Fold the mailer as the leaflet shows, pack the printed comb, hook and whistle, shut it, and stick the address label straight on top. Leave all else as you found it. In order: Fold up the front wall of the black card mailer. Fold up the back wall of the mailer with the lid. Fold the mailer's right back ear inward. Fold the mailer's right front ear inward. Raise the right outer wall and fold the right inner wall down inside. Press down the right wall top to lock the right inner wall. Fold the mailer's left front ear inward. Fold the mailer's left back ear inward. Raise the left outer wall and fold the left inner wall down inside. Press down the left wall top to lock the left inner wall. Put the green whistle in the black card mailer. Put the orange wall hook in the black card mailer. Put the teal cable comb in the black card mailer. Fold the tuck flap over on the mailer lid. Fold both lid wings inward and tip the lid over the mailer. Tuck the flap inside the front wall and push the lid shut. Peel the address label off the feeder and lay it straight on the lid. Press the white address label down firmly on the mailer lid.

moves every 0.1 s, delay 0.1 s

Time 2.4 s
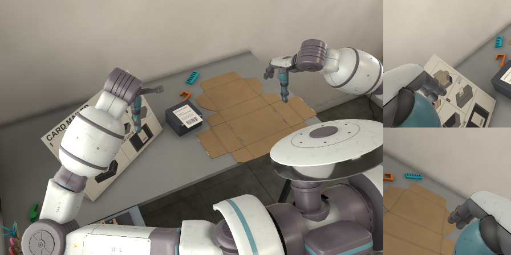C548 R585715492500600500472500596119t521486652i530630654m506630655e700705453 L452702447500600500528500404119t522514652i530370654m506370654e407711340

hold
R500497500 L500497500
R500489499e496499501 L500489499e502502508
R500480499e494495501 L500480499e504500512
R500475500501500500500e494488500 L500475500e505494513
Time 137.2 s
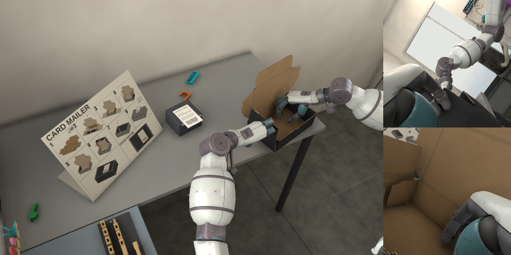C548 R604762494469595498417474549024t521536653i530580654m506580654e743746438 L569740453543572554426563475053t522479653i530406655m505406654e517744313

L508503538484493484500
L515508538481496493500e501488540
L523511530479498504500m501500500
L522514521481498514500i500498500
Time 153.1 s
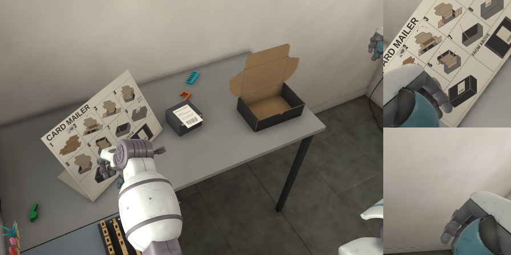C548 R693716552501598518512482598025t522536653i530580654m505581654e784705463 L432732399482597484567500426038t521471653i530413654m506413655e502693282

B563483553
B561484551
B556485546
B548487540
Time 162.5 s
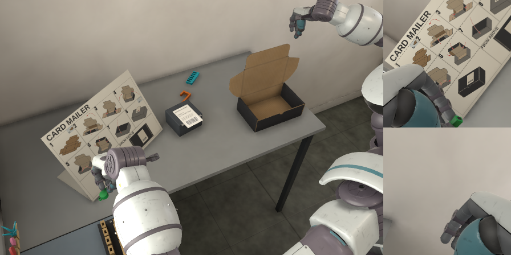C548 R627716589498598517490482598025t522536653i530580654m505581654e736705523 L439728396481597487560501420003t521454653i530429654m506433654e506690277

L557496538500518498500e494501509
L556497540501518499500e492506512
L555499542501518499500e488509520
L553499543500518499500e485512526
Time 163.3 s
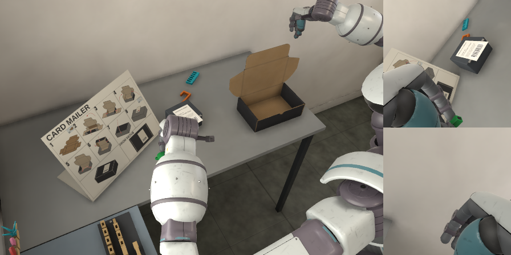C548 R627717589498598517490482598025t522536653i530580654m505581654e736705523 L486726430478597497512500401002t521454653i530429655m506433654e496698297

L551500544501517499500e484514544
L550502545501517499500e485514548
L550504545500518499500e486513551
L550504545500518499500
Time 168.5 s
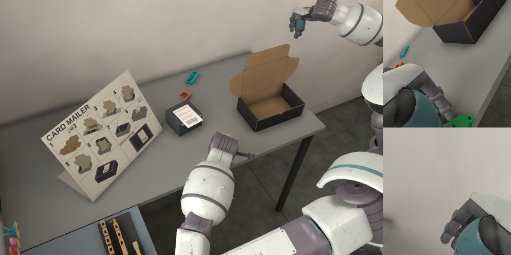C548 R627716589498598517490482598025t522536653i530580654m505581654e737705523 L531763440495600500491500400007t521458654i530431656m506429655e496716305

Lt501491497i499506497m500501498
Lt502484495i499510496m500503498
Lt502480493i499512495m500505497
Lt502482494
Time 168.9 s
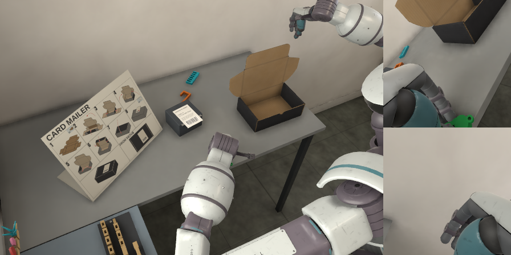C548 R627716589498598517490482598025t522536653i530580654m505581654e736705523 L531763440495600500491500400005t521456653i530431655m506429654e496716305

Lt502482494i499513495m501506498
hold
hold
L499479507500502500500
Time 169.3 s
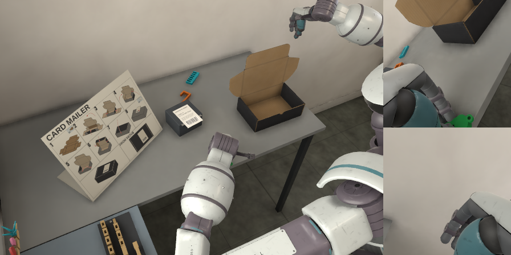C548 R627716589498598517490482598025t522536653i530580654m505581654e737705523 L531763440495600500491500400005t521456653i529431655m506429654e496716305

L498459515500505500500
L502452524500508500500
L508457530500510500500
L512462535500511500500
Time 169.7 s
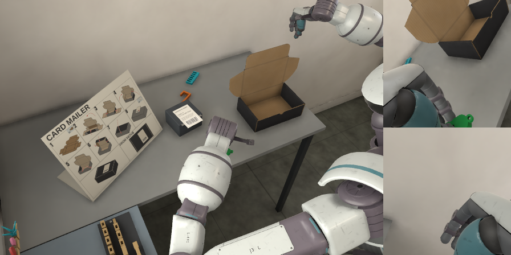C548 R627716589498598517490482598025t522536653i530580654m505581654e736705523 L532746449494600501481500402005t521456653i529431655m506429654e492713318

L514466538500512500500e488495554
L519476541500514499500e491497557
L524485543500515499500e495501559
L527493545500516500500e499504561
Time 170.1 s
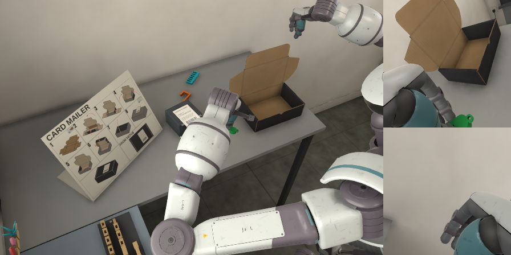C548 R627716589498598517490482598025t522536653i530580654m505581654e736705523 L541735466495600501462499408005t521456653i529431655m506429654e488712342

L528497545500517500500e503505560
L530499544501517500500e506505558
L533500541501516500500e509504556
L538501535500516500500e511504553
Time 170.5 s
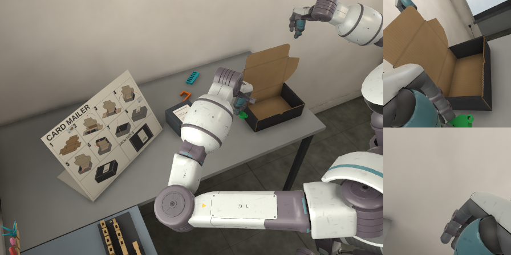C548 R626717589498598517490482598025t522536653i530580654m505581654e736705523 L554734484495600502440499420005t521456653i529431655m506429654e491714367

L542501532501517500500e513503551
L545503529501517499500
L544505527500516499500
L537517523500513500500
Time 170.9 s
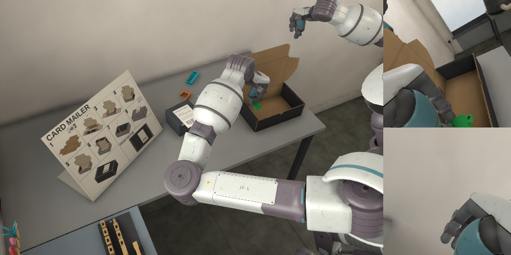C548 R627716589498598517490482598025t522536653i530580654m505581654e736705523 L573735497497600503422499437005t521456653i529431655m506429654e498716389

L528531518501510500500
L515544510501506500500
L504548504501503500500e507523496
L499540500
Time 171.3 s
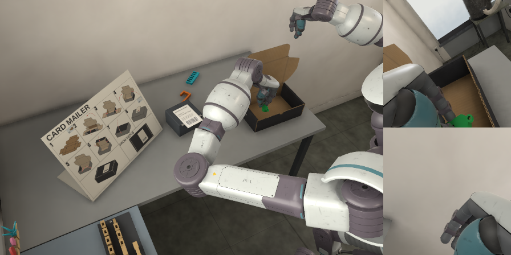C548 R627717589498598517490482598025t522536653i530580654m505581654e736705523 L581749502497600504416499446005t521456653i529431655m506429654e503722395

L498526500
L500520500
L500517501
L500511500
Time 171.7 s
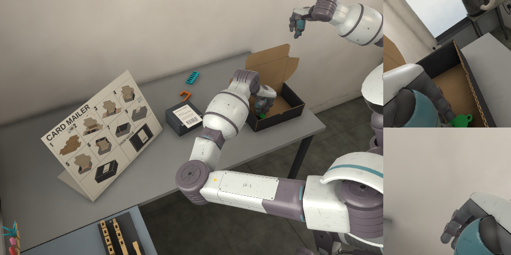C548 R627716589498598517490482598025t522536653i530580654m505581654e736705523 L580762502497600504416499446005t521456653i529431655m506429654e505730392

hold
hold
hold
Lt501491498i500507498m500503499
Lt501500500i500501500m500501500
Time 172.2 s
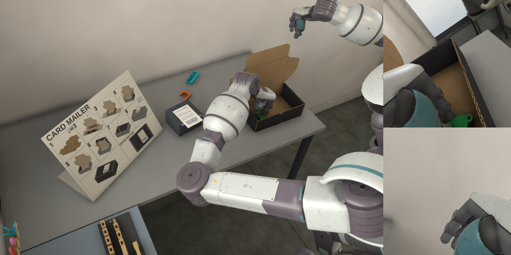C548 R627716589498598517490482598025t522536653i530580654m505581654e736705523 L580762502497600504416500446005t521456653i529431655m506429654e505730392

Lt500501500i500499500m500499500
hold
Lt500500499i500499500m500498500
Li500499500
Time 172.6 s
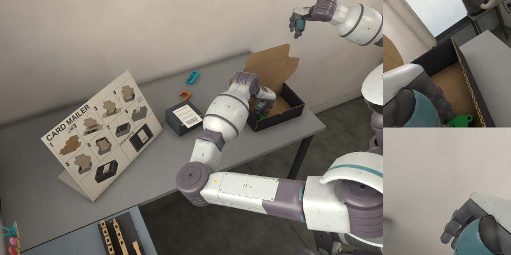C548 R627716589498598517490482598025t522536653i530580654m505581654e736705523 L580762502497600504416500446009t521458653i529430655m506428655e505730392

Lt500504500i500495500m500495500
Lt500506500i500490499m500495500
Lt500504500i500493499
Lt500501500i500497500
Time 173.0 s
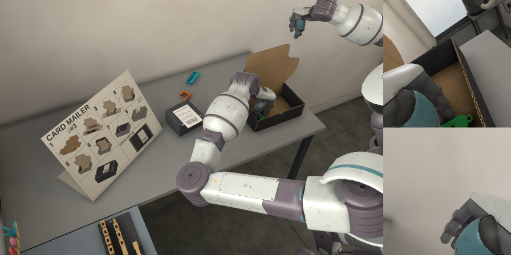C548 R627716589498598517490482598025t522536653i530580654m505581654e736705523 L580762502497600504416500446020t521463653i529422654m506423655e505730392

hold
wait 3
L500487500
L500463499
L499444497e491470508
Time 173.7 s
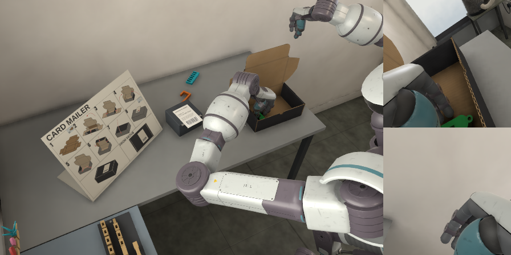C548 R626717589498598517490482598025t522536653i530580654m505581654e736705523 L580759502497600504416500446020t521462653i529422655m506422655e504727393

L497439493e490466506
L485449487499498499500t500503500i500497500m500497500e488473494
L467466478499496499500t500506500i500494500m500493500e484482475
L450480473499494499500t500509500i500491500m500491500
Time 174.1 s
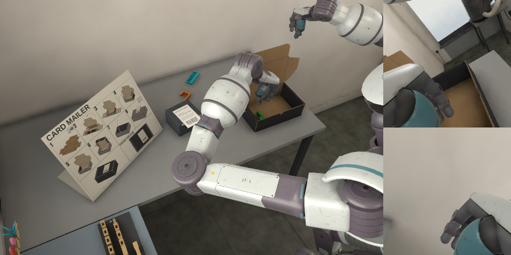C548 R627717589497598517490482598025t522536653i530580654m505581654e737705523 L576736498497600504417500445023t521464653i529420655m506421655e499716390

L443485474499494499500t500511500i500490500m500489500
L441491480499494499500t501510500i500491500m500491500
L440498488499494500500
L439503496498493500500t500503500e493495476
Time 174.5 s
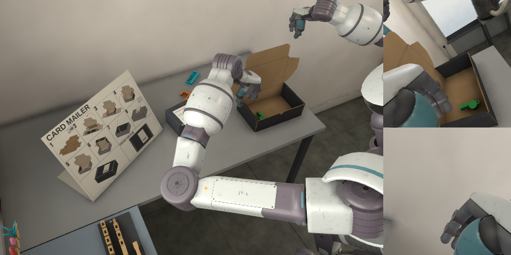C548 R626716589497598517490482598025t522536653i530580654m505581654e737705523 L552730488498600503422501437047t521476653i529409655m506408655e492714373

L438505503498493500500t500501500e495493485
L444504517499493500500e499494502
L455503535499493500500e503493521
L465502549499493500500
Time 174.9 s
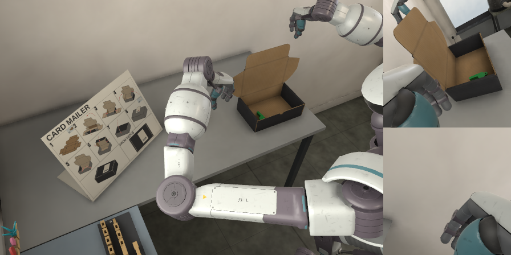C548 R626716589498598518490482598025t522536653i530580654m505581654e736705523 L527731493499600501429500430050t521477653i529407655m506407655e492711373

L471503556499493501500
L472505557500493501500
L470506555501493501500e515488547
L468511553501494501500
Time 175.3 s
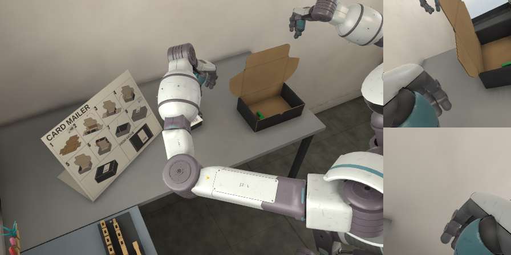C548 R627717589498598517490482598025t522536653i530580654m505581654e736705523 L514733516500600499436500423050t521477653i529407655m506407655e498708393

L468516551500494501500
L472529546500494501500
L477540539501495502500
L484538526501496502500
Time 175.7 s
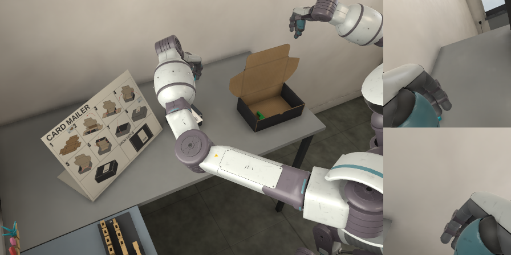C548 R627717589498598517490482598025t522536653i530580654m505581654e736705523 L502742536501600499443500418050t521477653i529407655m506407655e509707412

L493520512
L499504503
hold
hold
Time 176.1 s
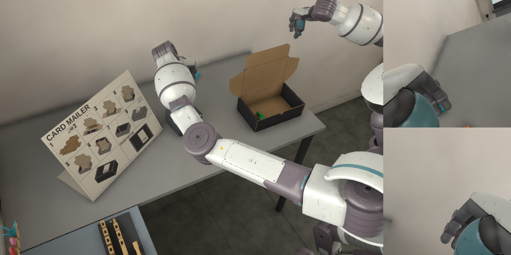C548 R626716589498598517490482598025t522536653i530580654m505581654e736705523 L499749541500600499445499416050t521477653i529407655m506407655e511708415

hold
hold
L501501501
hold
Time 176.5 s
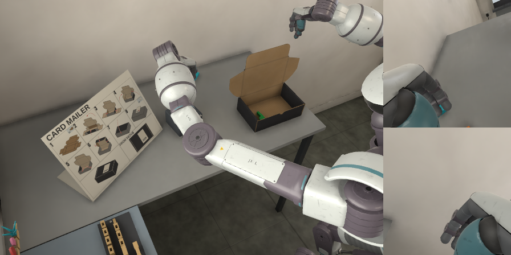C548 R627717589498598517490482598025t522536653i530580654m505581654e736705523 L499749541500600500445499416050t521477653i529407655m506407655e511708415

L501500501
L500500501
hold
L499502500
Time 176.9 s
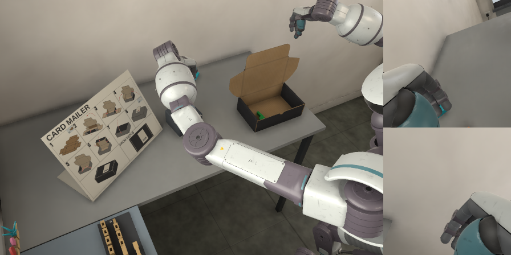C548 R627716589498598517490482598025t522536653i530580654m505581654e736705523 L499750542500600500445499416050t521477653i529407655m506407655e511708415

L498509499
L497517498e500505499
L496521498500500499500e501507498
L496521498e501508499
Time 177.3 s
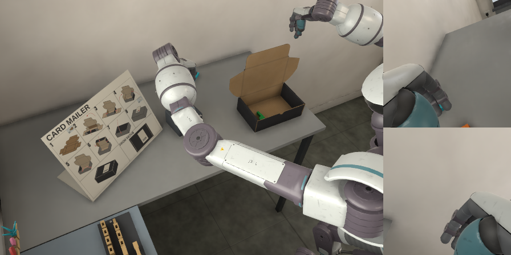C548 R627716589498598517490482598025t522536653i530580654m505581654e737705523 L498753541500600500445499417050t521477653i529407655m506407655e511709415

L498522499
L500520500
L501513500
hold
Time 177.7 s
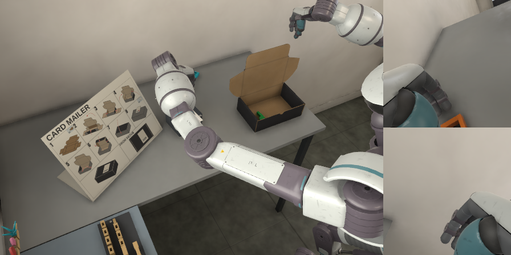C548 R627716589498598517490482598025t522536653i530580654m505581654e736705523 L497763541501600500445500417050t521477653i529407655m506407655e513714415

Lt500498500i500503500m500502500
Lt500495500i500506500m500505500
Lt500495500m500505500
Lt500495500i500506500m500505500
